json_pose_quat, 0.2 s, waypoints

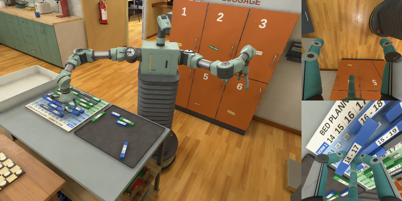R 347 -620 72, 0 0 -100, -96 27 0, 16, tips 0 -24 147, 6 10 142, -7 10 142. L 182 580 257, 0 0 -100, 0 -100 0, 142, tips 0 82 147, 71 -41 147, -71 -41 147. Base. Camera 1407 -108 904, -83 4 -56, 1 100 6
{"right": {"position": [0.347, -0.620, 0.072], "rotation": [0.000, 0.604, -0.797, -0.003], "gripper": 0.016, "thumb": [0.000, -0.024, 0.147], "index": [0.006, 0.010, 0.142], "middle": [-0.007, 0.010, 0.142]}, "left": {"position": [0.182, 0.580, 0.257], "rotation": [0.000, 1.000, 0.000, -0.001], "gripper": 0.142, "thumb": [0.000, 0.082, 0.147], "index": [0.071, -0.041, 0.147], "middle": [-0.071, -0.041, 0.147]}, "base": [0.000, 0.000, 0.000]}

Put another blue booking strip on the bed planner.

{"right": {"position": [0.334, -0.640, 0.064], "rotation": [0.000, 0.511, -0.860, -0.001], "gripper": 0.002, "thumb": [0.000, -0.001, 0.136], "index": [-0.005, -0.003, 0.132], "middle": [0.005, -0.003, 0.132]}, "left": {"position": [0.182, 0.580, 0.256], "rotation": [0.001, 1.000, 0.000, -0.001]}}
